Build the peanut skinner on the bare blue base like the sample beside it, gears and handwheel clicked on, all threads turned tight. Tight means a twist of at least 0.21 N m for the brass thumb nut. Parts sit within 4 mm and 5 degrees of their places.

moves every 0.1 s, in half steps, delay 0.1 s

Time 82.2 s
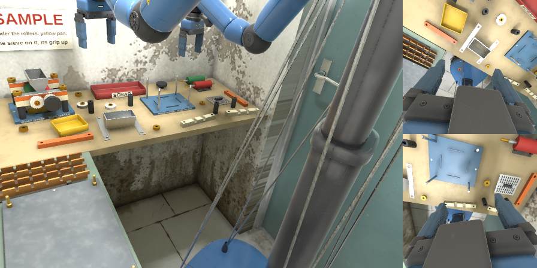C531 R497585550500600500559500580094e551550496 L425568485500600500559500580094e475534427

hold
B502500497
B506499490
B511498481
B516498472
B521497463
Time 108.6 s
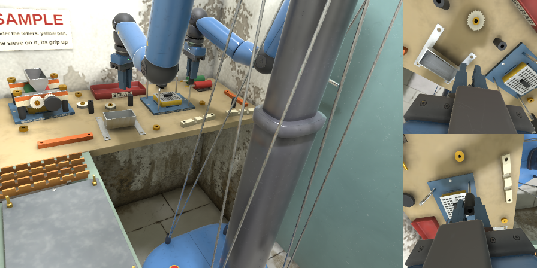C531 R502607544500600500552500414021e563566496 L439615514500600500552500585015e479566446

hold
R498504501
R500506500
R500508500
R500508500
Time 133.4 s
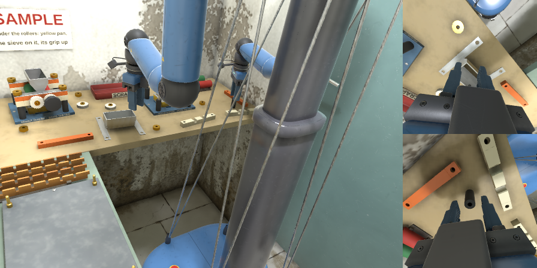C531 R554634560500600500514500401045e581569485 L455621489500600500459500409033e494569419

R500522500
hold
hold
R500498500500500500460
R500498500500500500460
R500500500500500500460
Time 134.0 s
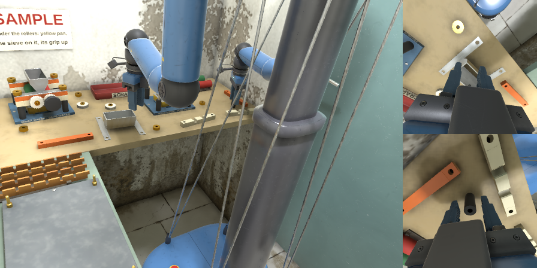C531 R554636560500600500514500401043e581569485 L455621489500600500459500409033e494569419

R500500500500500500464
hold
hold
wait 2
R493478500500498500500
R480458503500494500500
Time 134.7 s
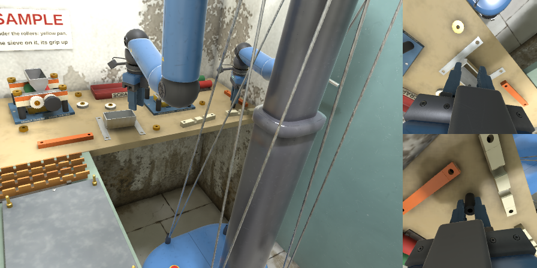C531 R554636560500600500514500401021e581569485 L455621489500600500459500409033e494569419

R449454509500486500500
R420454514500480500500
R405456515498478501500
R401458515498480501500
R401456515500482500500
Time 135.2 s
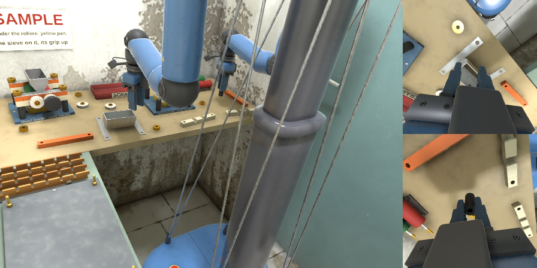C531 R535623563500600500530500405021e576568493 L455621489500600500459500409033e494569419

R401456515500482500500
R401456515498484501500
R401456515498486501500
R399456517500486500500
R402458517500488500500
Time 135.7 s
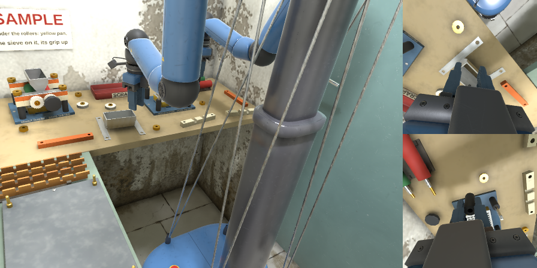C531 R507611567501600500544500410021e561563507 L455621489500600500459500409033e494569419

R408462515501490502500
R420470514501490502500
R446494509
R475514504
R493514500501498502500 L502498499
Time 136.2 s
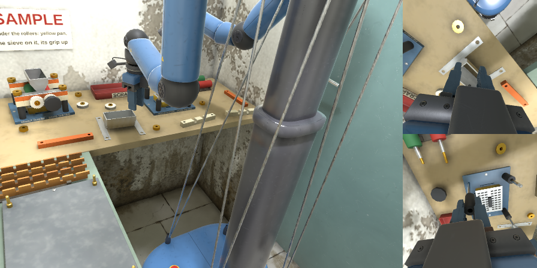C531 R486605571501600500551500414021e545553516 L455621489500600500459500409033e494569419

R498504501
hold
hold
R500500500
R500504500
R500508500498500501500
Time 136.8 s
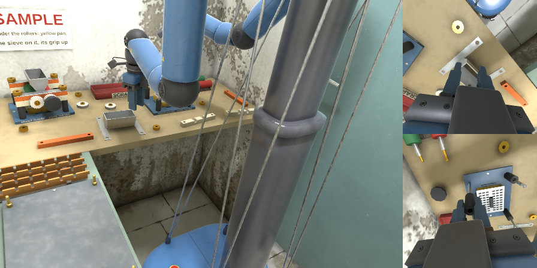C531 R486607571500600501552501415021e544553516 L455621489500600500459500409033e494569419

R500508500
R500508500
R500508500
R500508500
R500508500
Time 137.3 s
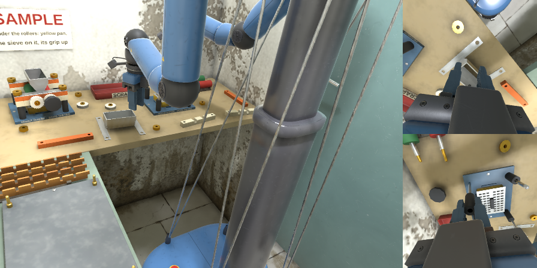C531 R485609571500600500552500415021e544553517 L455621489500600500459500409033e494569419

R500508500
R500510500
R502508499
R502504499
hold
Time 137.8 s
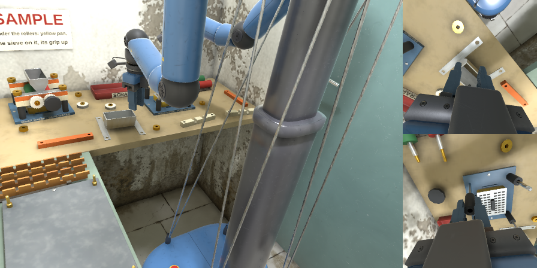C531 R485611571499600500552500415021e544552517 L455621489500600500459500409033e494569419

hold
R498504497
R494504495
R502504499
R506500505
R501500502
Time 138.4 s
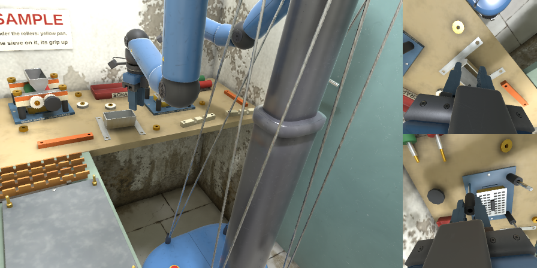C531 R485612571500600500552500415021e544553516 L455621489500600500459500409033e494569419

R494498495
R495498496
R500498500
R501498502
hold
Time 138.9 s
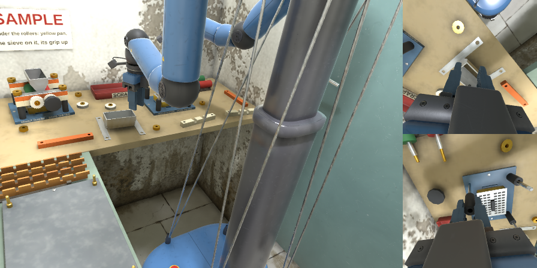C531 R485612571500600500552500415021e544552517 L455621489500600500459500409033e494569419

hold
hold
R502520499
R502542499
R500550500
